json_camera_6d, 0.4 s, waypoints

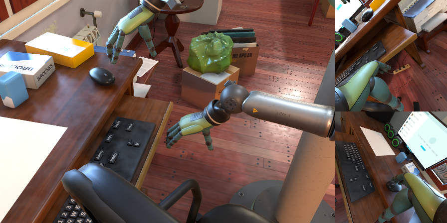R -96 -157 890, -1 78 62, -94 20 -27, 96, tips 15 -12 123, 21 106 124, 4 106 125, -13 107 122, -28 104 102. L 70 95 942, -1 78 62, 97 17 -20, 96, tips 15 12 123, 21 -106 124, 4 -106 125, -13 -107 122, -28 -104 102. Camera 1328, 1 -78 -62
{"right": {"position": [-0.096, -0.157, 0.890], "rotation": [0.338, 0.588, -0.734, -0.941, 0.201, -0.272], "gripper": 0.096, "thumb": [0.015, -0.012, 0.123], "index": [0.021, 0.106, 0.124], "middle": [0.004, 0.106, 0.125], "ring": [-0.013, 0.107, 0.122], "little": [-0.028, 0.104, 0.102]}, "left": {"position": [0.070, 0.095, 0.942], "rotation": [0.258, -0.601, 0.756, 0.966, 0.166, -0.198], "gripper": 0.096, "thumb": [0.015, 0.012, 0.123], "index": [0.021, -0.106, 0.124], "middle": [0.004, -0.106, 0.125], "ring": [-0.013, -0.107, 0.122], "little": [-0.028, -0.104, 0.102]}}

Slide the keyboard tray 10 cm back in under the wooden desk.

{"right": {"position": [-0.096, -0.157, 0.890], "rotation": [0.338, 0.588, -0.734, -0.941, 0.201, -0.272], "gripper": 0.096, "thumb": [0.015, -0.012, 0.123], "index": [0.021, 0.106, 0.124], "middle": [0.004, 0.106, 0.125], "ring": [-0.013, 0.107, 0.122], "little": [-0.028, 0.104, 0.102]}, "left": {"position": [0.056, 0.093, 0.944], "rotation": [0.258, -0.602, 0.756, 0.966, 0.166, -0.198], "gripper": 0.096, "thumb": [0.015, 0.012, 0.123], "index": [0.021, -0.106, 0.124], "middle": [0.004, -0.106, 0.125], "ring": [-0.013, -0.107, 0.122], "little": [-0.028, -0.104, 0.102]}}
